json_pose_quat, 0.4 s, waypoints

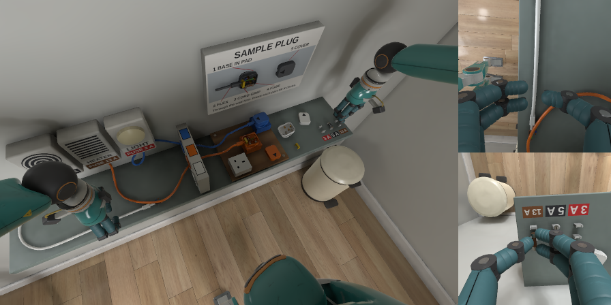R 506 -467 45, 0 1 -100, -6 100 1, 2, tips 0 -10 145, 12 9 147, -12 9 146. L 429 304 40, -1 0 -100, 100 8 -1, 15, tips 0 17 130, 12 -16 131, -12 -15 131. Base. Camera 212 94 633, 43 -21 -88, -35 -93 5
{"right": {"position": [0.506, -0.467, 0.045], "rotation": [0.000, 0.032, -0.999, -0.003], "gripper": 0.002, "thumb": [0.000, -0.010, 0.145], "index": [0.012, 0.009, 0.147], "middle": [-0.012, 0.009, 0.146]}, "left": {"position": [0.429, 0.304, 0.040], "rotation": [0.003, -0.678, -0.735, 0.003], "gripper": 0.015, "thumb": [0.000, 0.017, 0.130], "index": [0.012, -0.016, 0.131], "middle": [-0.012, -0.015, 0.131]}, "base": [0.000, 0.000, 0.000]}

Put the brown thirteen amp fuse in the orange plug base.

{"right": {"position": [0.508, -0.370, 0.057], "rotation": [0.001, 0.247, -0.969, -0.007], "gripper": 0.000, "thumb": [0.000, -0.006, 0.143], "index": [0.012, 0.004, 0.145], "middle": [-0.012, 0.005, 0.144]}, "left": {"position": [0.430, 0.304, 0.040], "middle": [-0.012, -0.016, 0.131]}}
